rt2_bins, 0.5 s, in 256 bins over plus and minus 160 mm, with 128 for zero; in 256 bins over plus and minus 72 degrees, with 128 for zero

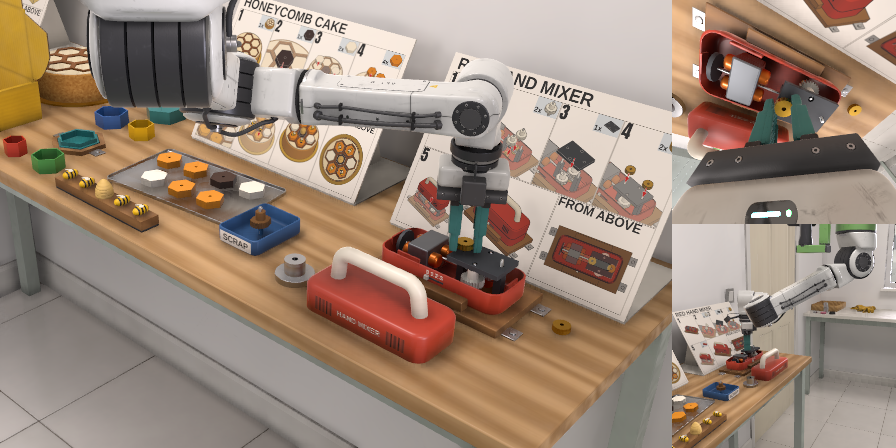R 816 -44 89, 0 0 -100, 58 -81 0, 23. Base. Camera -162 -635 722, 67 57 -48, 66 -75 3

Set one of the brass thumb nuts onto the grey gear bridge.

0 128 128 128 128 128 24 254 128 128 128
